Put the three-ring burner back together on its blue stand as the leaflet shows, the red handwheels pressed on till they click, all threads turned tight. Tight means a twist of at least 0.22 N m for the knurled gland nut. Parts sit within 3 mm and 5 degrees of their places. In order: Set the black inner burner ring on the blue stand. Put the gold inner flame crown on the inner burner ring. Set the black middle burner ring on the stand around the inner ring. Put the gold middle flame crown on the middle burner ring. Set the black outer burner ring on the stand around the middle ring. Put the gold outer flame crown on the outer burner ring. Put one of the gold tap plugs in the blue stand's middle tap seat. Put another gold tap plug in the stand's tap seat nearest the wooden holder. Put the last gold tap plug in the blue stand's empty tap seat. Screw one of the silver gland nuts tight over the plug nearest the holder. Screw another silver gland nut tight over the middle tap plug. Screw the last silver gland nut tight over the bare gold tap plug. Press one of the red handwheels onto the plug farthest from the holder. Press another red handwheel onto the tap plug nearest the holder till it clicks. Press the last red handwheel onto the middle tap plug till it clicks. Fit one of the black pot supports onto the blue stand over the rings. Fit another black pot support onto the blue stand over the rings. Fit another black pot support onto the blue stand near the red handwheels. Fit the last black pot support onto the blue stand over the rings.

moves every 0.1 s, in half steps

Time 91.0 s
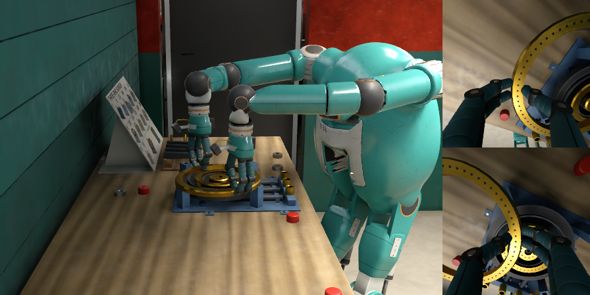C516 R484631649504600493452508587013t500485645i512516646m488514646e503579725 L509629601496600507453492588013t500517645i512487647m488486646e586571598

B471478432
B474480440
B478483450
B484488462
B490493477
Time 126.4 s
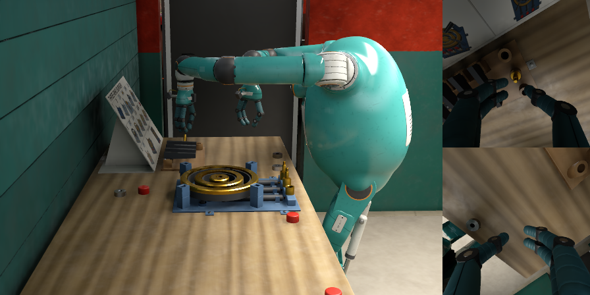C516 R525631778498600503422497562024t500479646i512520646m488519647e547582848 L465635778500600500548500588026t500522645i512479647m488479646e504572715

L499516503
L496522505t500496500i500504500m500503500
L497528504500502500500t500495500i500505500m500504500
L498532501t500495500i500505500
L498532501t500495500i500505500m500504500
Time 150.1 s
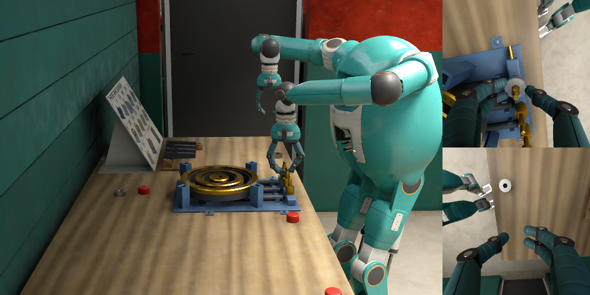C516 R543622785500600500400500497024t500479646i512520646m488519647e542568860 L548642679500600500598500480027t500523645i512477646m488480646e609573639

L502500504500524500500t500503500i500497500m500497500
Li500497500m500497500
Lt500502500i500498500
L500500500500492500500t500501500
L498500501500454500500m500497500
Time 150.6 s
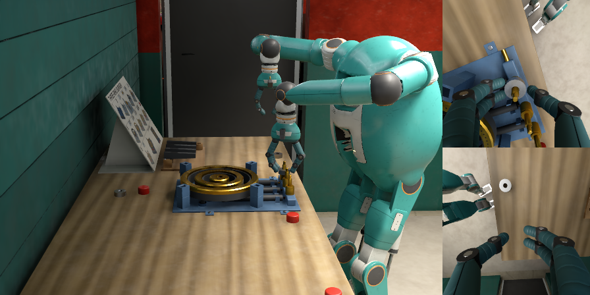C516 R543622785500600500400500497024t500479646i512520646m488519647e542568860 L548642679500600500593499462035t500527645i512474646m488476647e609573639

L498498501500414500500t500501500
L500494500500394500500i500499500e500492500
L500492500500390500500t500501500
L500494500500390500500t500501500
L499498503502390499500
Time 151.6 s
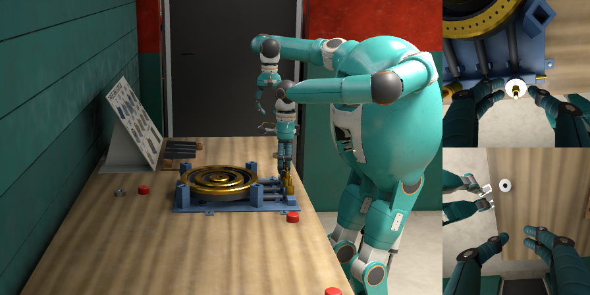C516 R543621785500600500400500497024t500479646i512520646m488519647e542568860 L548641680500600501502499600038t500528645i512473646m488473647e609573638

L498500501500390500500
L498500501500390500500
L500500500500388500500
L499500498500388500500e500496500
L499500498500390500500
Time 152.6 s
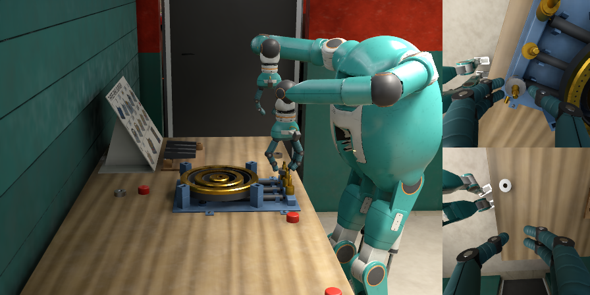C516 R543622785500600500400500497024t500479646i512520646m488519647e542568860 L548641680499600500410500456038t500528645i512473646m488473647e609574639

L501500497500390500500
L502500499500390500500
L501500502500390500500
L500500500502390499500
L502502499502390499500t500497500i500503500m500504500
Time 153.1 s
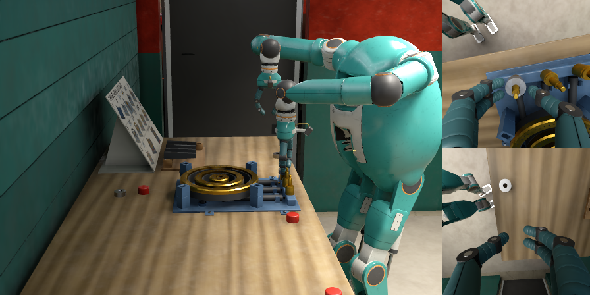C516 R543622785500600500400500497024t500479646i512520646m488519647e542568860 L548641679500600500490500401038t500528645i512473646m488473647e609574638

L502506499500390500500t500496500i500504500m500505500e498498501
L500508500500396500500t500496500m500505500
L500510500500434500500t500496500i500504500m500505500
L500512500500474500500t500496500i500504500m500505500
Lt500500501i500499500m500501500
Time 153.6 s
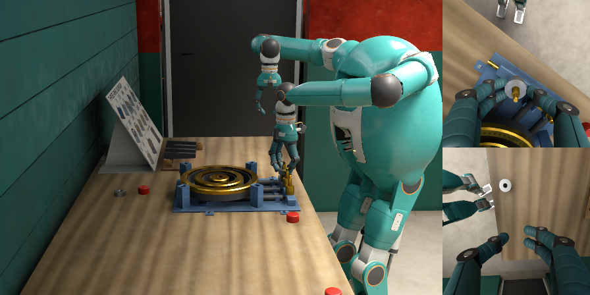C516 R543621785500600500400500497024t500479646i512520646m488519647e542568860 L548643679500600499557500417029t500524645i512477646m488478647e609575639

Lt500492498i500505499m500507498
Lt500483493i500512496m500513495
Lt500476490i500518494m500518493
L501502502500508500500t500478490
L501500502500546500500t500478491m500518494
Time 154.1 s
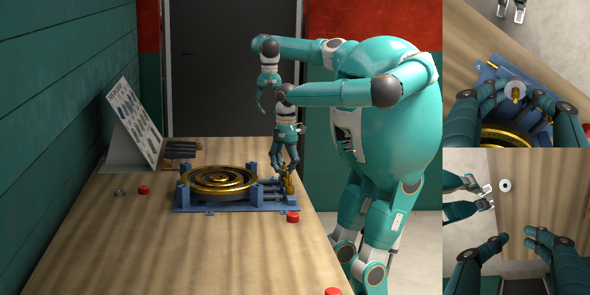C516 R543622785500600500400500497024t500479646i512520646m488519647e542568860 L548643679500600499555500416026t500522645i512478646m488480646e609575639

L501500502500586500500
L500500500500606500500t500478491
L500500500499612498500
L500502500499612498500
L501502502500612500500
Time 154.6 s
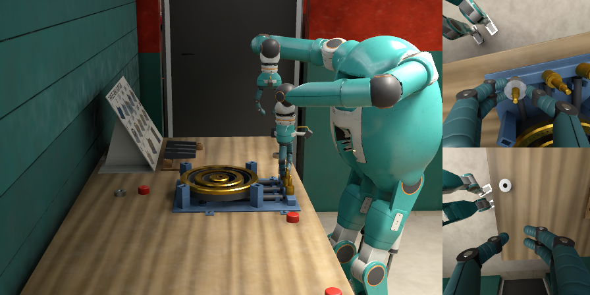C516 R543622785500600500400500497024t500479646i512520646m488519647e542568860 L548643679500600500477500403026t500522645i512478646m488480646e609575639

L500500500500612500500
L500500500498612501500
L500502500498612501500e500492500
L500500500500612500500
L500500500500610500500
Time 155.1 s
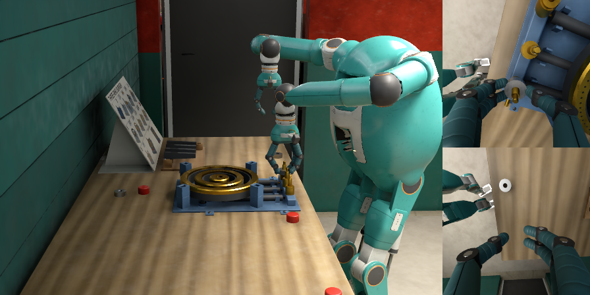C516 R543621785500600500400500497024t500479646i512520646m488519647e542568860 L548643680500600500405500469026t500522645i512478646m488480646e609574639

L500502500499610503500
L500500500499612503500
L500500500500612500500
L500502500500612500500
L500500500501612502500
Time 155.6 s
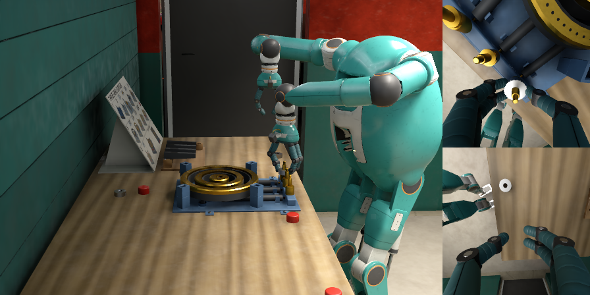C516 R543622785500600500400500497024t500479646i512520646m488519647e542568860 L548643680500600500431500572026t500522645i512478646m488480646e609574639

L500500500501610502500
L500502500500610500500
L500502500498612501500e498492501
L500500500501612502500
L500500500501612502500
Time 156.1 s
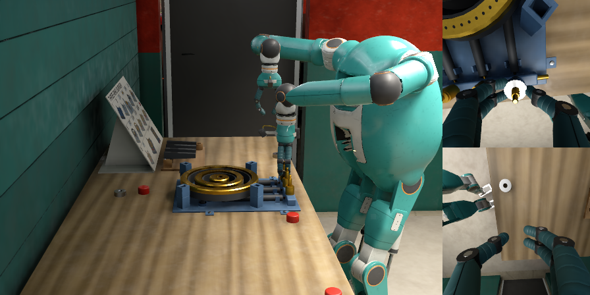C516 R543621785500600500400500497024t500479646i512520646m488519647e542568860 L548643680500600500525500597026t500522645i512478646m488480646e609573639

L498502501500612500500
L498502501500612500500
L498500501500612500500
L500500500500612500500
L500500500500610500500t500483494i500513497m500514496
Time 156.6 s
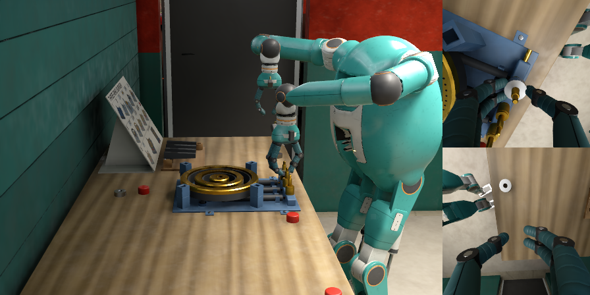C516 R543621785500600500400500497024t500479646i512520646m488519647e542568860 L548643679500600500593500538026t500522645i512478646m488480646e609573639

L498502501500610500500t500494498i500505499m500505499
L498502501500604500500t500501500i500499500m500499500
L501502502500566500500t500502500i500498500m500498500
L501502502499526498500t500503500i500497500m500497500
Lt500503500i500497500m500497500
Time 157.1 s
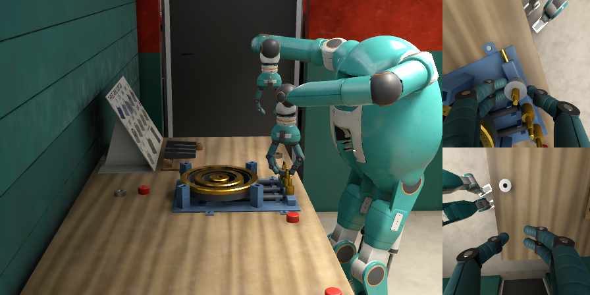C516 R543622785500600500400500497024t500479646i512520646m488519647e542568860 L548644679500600500592500460031t500525645i512476646m488477647e609573639

hold
L500498500500492500500m500497500
L500494500500454500500t500501500i500499500m500497500
L500490500500414500500i500499500e501490497
L500488500502392499500t500501500i500499500e501488497
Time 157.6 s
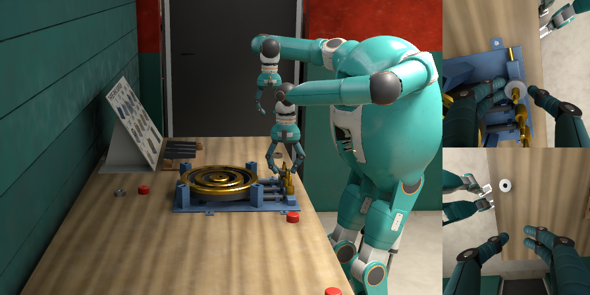C516 R543622785500600500400500497024t500479646i512520646m488519647e542568860 L548642680500600499600500490037t500528645i512474646m488473647e608573639

L500490500502388499500i500499500
L500492500500390500500
L500498500500390500500
L500500500500388500500
L498500501500388500500
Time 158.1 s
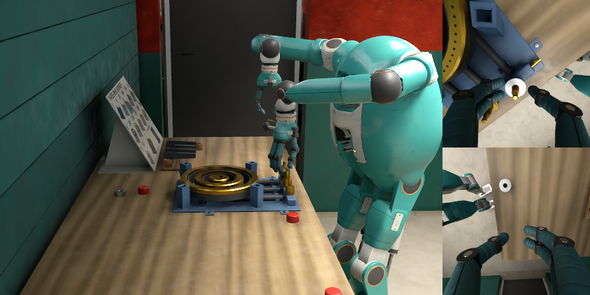C516 R543621785500600500400500497024t500479646i512520646m488519647e542568860 L548641680500600501560499580038t500528645i512473646m488473647e609572638

L498500501500388500500
L498500501500390500500e498496501
L500500500500390500500
L500500500500388500500
L500500500500388500500
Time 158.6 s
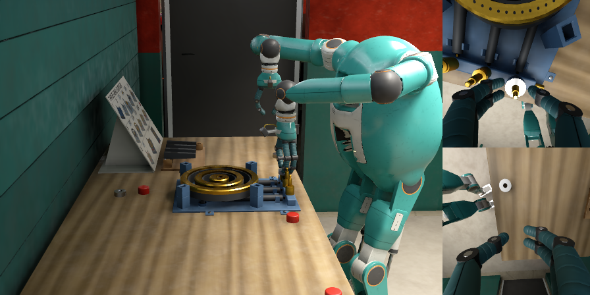C516 R543622785500600500400500497024t500479646i512520646m488519647e542568860 L548641680500600500463500593038t500528645i512473646m488473647e609572638

L498500501500390500500
L497500499502390499500e499496503
L499502498502388499500
L499500498500388500500
L502502499500388500500
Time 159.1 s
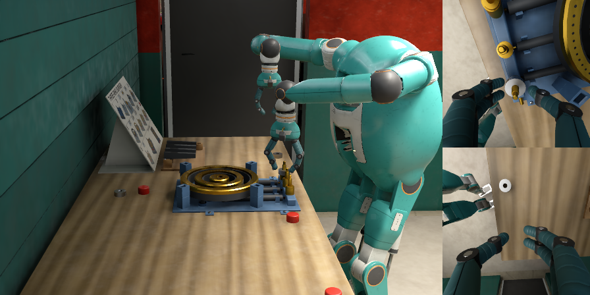C516 R543621785500600500400500497024t500479646i512520646m488519647e542568860 L548641680500600500401500517038t500528645i512473646m488473647e609572639

L500500500500390500500
L500500500500390500500
L500500500500390500500e498496501
L502500499500388500500
L502500499502388499500
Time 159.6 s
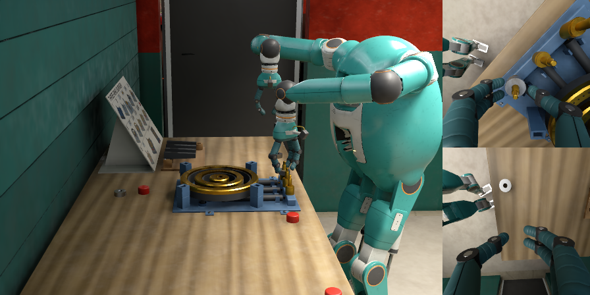C516 R543622785500600500400500497024t500479646i512520646m488519647e542568860 L548641679499600499434499425038t500528645i512473646m488473647e609572639

L502500499502388499500
L502500499500388500500
L500502500500390500500t500497500i500504500m500504500e498498501
L500506500502390499500t500496500m500505500
L500508500502396499500t500496500i500504500m500505500
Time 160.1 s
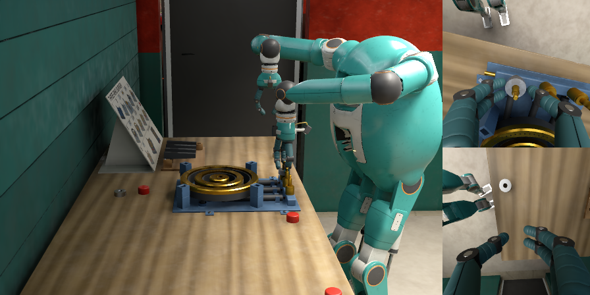C516 R543622785500600500400500497024t500479646i512520646m488519647e542568860 L548642679500600500530500405034t500526645i512475646m488475647e609573639

L501510502500434500500t500496500i500504500m500505500
L500512500500474500500t500501500i500504500m500505500
Li500504500m500501500
Lt500495499i500502500m500503499
Lt500485495i500508497m500510496
Lt500477492i500515495m500517494
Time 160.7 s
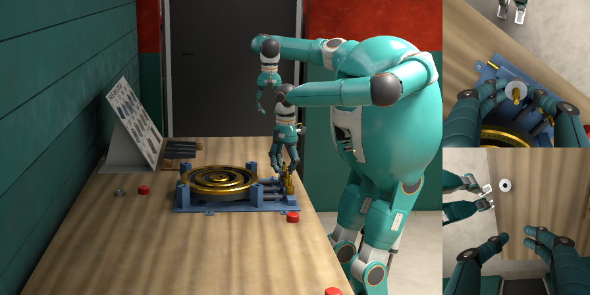C516 R543622785500600500400500497024t500479646i512520646m488519647e542568860 L548644679500600500557500418027t500523645i512479646m488480646e609574639

Lt500477491i500517493m500518493
Li500518493m500518493
L500500500500524500500m500519493
L500500500498568501500
L500500500498600501500
L500500500500610500500
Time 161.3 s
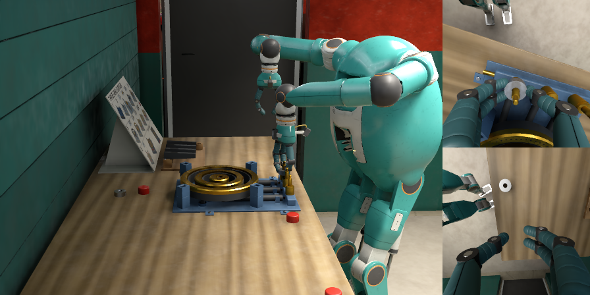C516 R543621785500600500400500497024t500479646i512520646m488519647e542568860 L548644679500600499518499402026t500522645i512479646m488480646e609574639

L500500500500612500500
L500500500500612500500e498492501
L500500500498610501500
L500500500498610501500
L500500500500612500500
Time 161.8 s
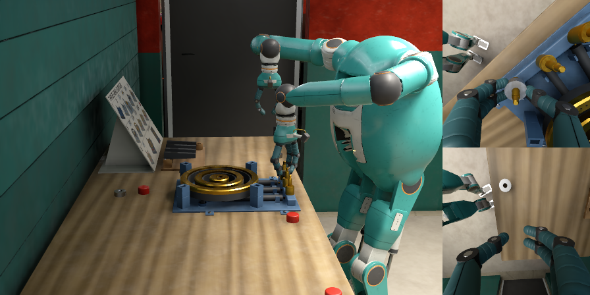C516 R543622785500600500400500497024t500479646i512520646m488519647e542568860 L548644679499600500426499433026t500523645i512480646m488480646e609573639

L500500500500612500500
L500500500500612500500
L500500500498612501500
L501500502498610501500
L501500502500612500500
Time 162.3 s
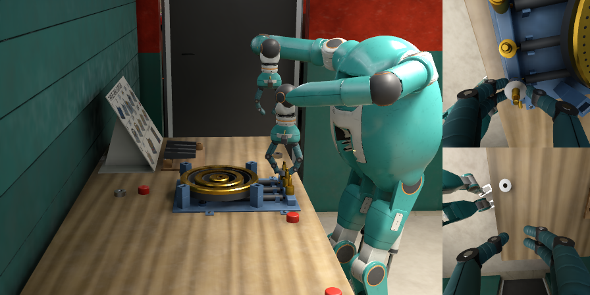C516 R543621785500600500400500497024t500479646i512520646m488519647e542568860 L548644680500600500404500529026t500523645i512480646m488480646e609573639

L500500500500612500500
L500500500500612500500e500492500
L501500502500610500500
L501500502500610500500
L501500502501612502500
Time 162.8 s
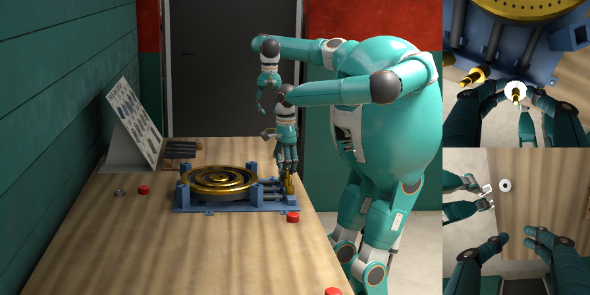C516 R543621785500600500400500497024t500479646i512520646m488519647e542568860 L548644680500600500465500594026t500522645i512480646m488480646e608573639

L501500502501612502500
L501500502500612500500
L501500502500612500500
L500500500500610500500
L500500500500610500500
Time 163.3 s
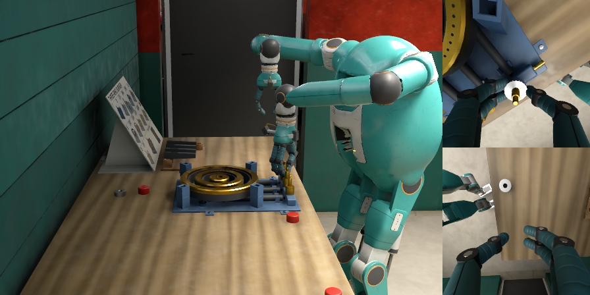C516 R543622785500600500400500497024t500479646i512520646m488519647e542568860 L548644680500600500569500572026t500522645i512480646m488480646e609573639

L500500500500612500500
L500500500500612500500
L500500500500612500500t500488496i500509497m500509497e498492501
L500500500500612500500t500499500i500501500m500501500
L500500500500586500500t500501500i500499500m500499500
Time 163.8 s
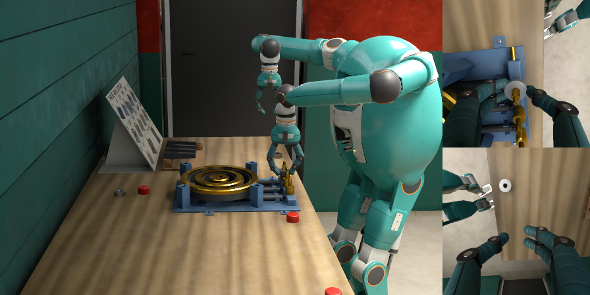C516 R543622785500600500400500497024t500479646i512520646m488519647e542568860 L548644679500600500599500488026t500523645i512479646m488480646e608572639

L500500500500542500500t500502500i500497500m500497500
L503500501500512500500t500503500i500496500m500496500
hold
L500500500
L500498500500476500500
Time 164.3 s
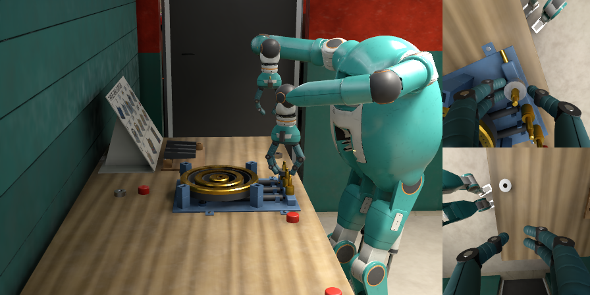C516 R543622785500600500400500497024t500479646i512520646m488519647e542568860 L548644680500600500592500460035t500527645i512475646m488475647e609572639

L500492500500436500500i500499500m500498500
L500488500500408500500t500501500i500499500
L498488501500398500500i500498500m500498500
L498492501500396500500t500501500
L498496501500396500500e498492501
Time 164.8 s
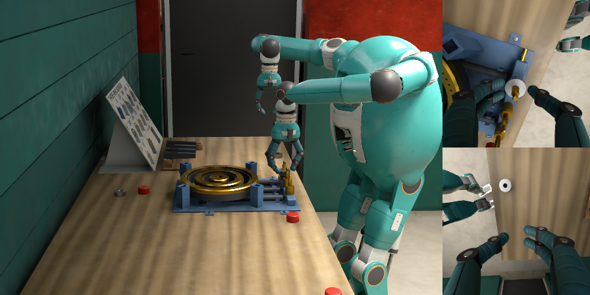C516 R543621785500600500400500497024t500479646i512520646m488519647e542568860 L548642680500600500596500527037t500528645i512473646m488473647e609572639

L500500500502398499500
L500500500500398500500
L500500500500396500500
L498500501500396500500
L498500501500396500500
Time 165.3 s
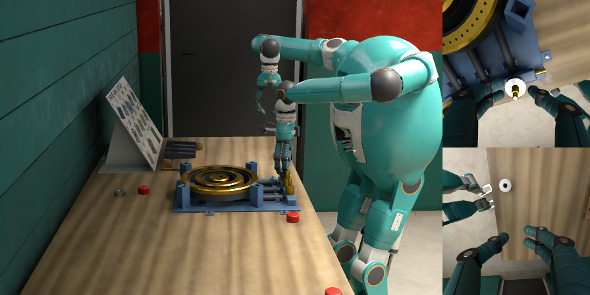C516 R543621785500600500400500497024t500479646i512520646m488519647e542568860 L548641680500600500525500597038t500528645i512472646m488473647e609571639

L498500501500396500500e500496500
L500500500500396500500
L500500500500398500500
L500500500502398499500
L499500498502396499500
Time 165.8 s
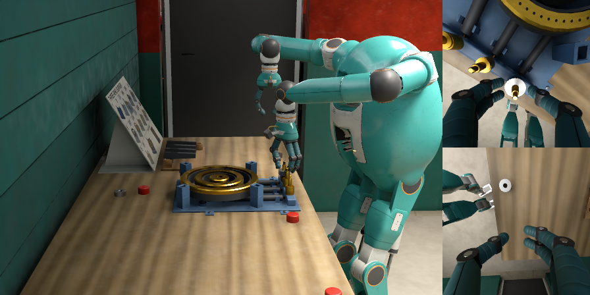C516 R543621785500600500400500497024t500479646i512520646m488519647e542568860 L548641680500600500436500577038t500528645i512472646m488473647e609571639

L499500498500396500500
L499500498500396500500e498494501
L500500500500396500500
L500500500500396500500
L500504500500398500500t500495500i500508500m500505500
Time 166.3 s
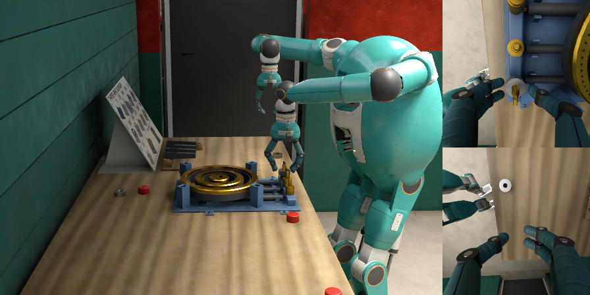C516 R543622785500600500400500497024t500479646i512520646m488519647e542568860 L548641680499600500400499501038t500528645i512472646m488473647e609571639

L500508500500398500500i500509500
L502510499500418500500i500504500m500505500
L500510500500458500500t500501500i500499500m500505500
L500510500t500501500m500505500
Lt500491497i500507498m500505498
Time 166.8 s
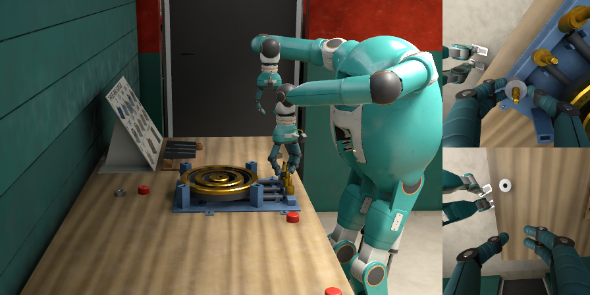C516 R543621785500600500400500497024t500479646i512520646m488519647e542568860 L548643680499600500420499440031t500525645i512477647m488478647e609573639

Lt500483494i500513496m500510496
Lt500489497i500509498m500507498
Lt500488496i500510497m500509497
L500500500500524500500t500484495i500512497m500511497
L500500500500568500500m500511496
